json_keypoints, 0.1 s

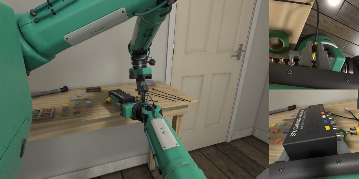R 419 445 47, -26 96 -7, 97 26 -1, 60. L 504 430 80, 2 -16 -99, 26 -95 16, 10. Camera 246 -203 324, 32 90 -31, 94 -33 0
{"right": {"points": [450.4, 329.8, 55.6, 380.8, 435.1, 47.8, 457.9, 455.7, 46.7]}, "left": {"points": [502.0, 449.5, 198.6, 508.2, 415.7, 82.6, 500.6, 443.8, 77.8]}}

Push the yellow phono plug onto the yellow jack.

{"right": {"points": [450.3, 329.7, 55.9, 385.6, 436.3, 48.3, 453.0, 454.3, 47.4]}, "left": {"points": [502.0, 450.7, 194.4, 508.2, 421.6, 77.7, 503.0, 440.8, 74.3]}}
